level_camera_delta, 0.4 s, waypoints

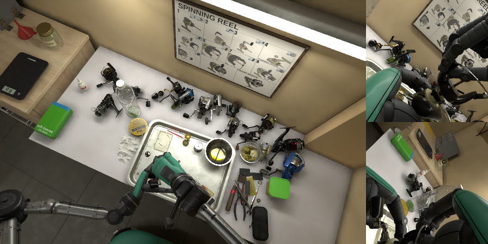R -57 796 156, 3 90 43, -85 -21 49, 0, tips 15 40 124, 25 55 125, 7 53 125, -10 43 56, -22 42 51. L -49 865 128, 97 16 17, 17 2 -99, 84, tips 14 5 125, 24 -91 126, 6 -97 126, -10 -43 56, -22 -42 51. Base. Camera 1039, 0 93 36, 100 0 0

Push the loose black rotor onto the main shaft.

R499506500500499500501t502519492i497488495m499491495r500499501l500500500 L500500499500500500485t502467502i499517500m500516499r500501500l500500500 B500500500
